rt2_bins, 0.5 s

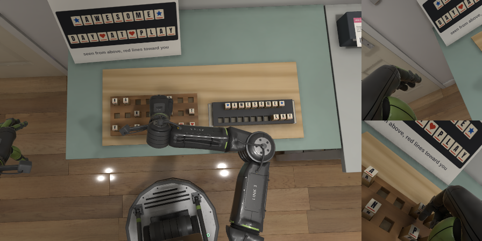R 529 -79 75, 0 0 -100, 99 -16 0, 19, tips 15 23 124, 15 71 126, 6 43 74, -10 40 66, -22 40 59. L 481 314 244, 0 0 -100, -100 0 0, 96, tips 15 12 123, 21 -106 124, 4 -106 125, -13 -107 122, -28 -104 102. Base. Camera 329 -125 1060, 15 -3 -99, -20 -98 -1

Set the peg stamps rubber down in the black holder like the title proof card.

0 128 128 113 127 127 127 244 128 133 128 129 120 128 128 128 128 128 128 128 128 128 128 128 128 128 128 128 128 0 128 128 128 128 128 128 128 128 128 128 128 128 128 128 128 128 128 128
